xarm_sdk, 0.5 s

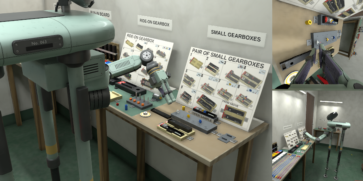R 667 25 71, -2 -71 -71, -2 -71 71, 8. Base. Camera -261 -836 628, 59 71 -37, 77 -64 -1
arm.set_servo_cartesian([666.7, 24.9, 71.1, 135.1, -0.1, -1.7])
arm.set_gripper_position(57)
base.move(0.0, 0.0, 0.0)

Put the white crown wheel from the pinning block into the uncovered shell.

arm.set_servo_cartesian([683.2, 14.4, 60.9, 135.0, 0.1, -2.8])
arm.set_gripper_position(64)
base.move(0.0, 0.1, 0.0)
